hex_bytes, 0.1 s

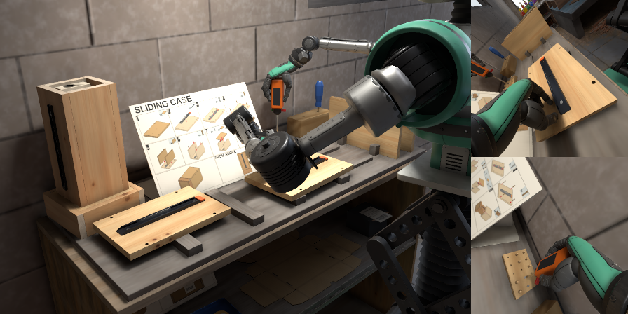R 136 433 1587, -5 100 3, -98 -5 20, 37, tips 15 19 124, 21 71 125, 4 71 125, -13 71 122, -28 67 109. L 89 561 1220, 3 100 4, -73 5 -69, 9, tips 15 -29 124, 15 -64 125, 6 -44 74, -10 -40 66, -21 -39 60. Base. Camera 1454, -1 38 92, 100 3 0

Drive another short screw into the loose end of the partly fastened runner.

800800800800800800C53800800800800800800800800800800800800800800800800800800800800800E50800800800800800800800800800800800800800800800800800800
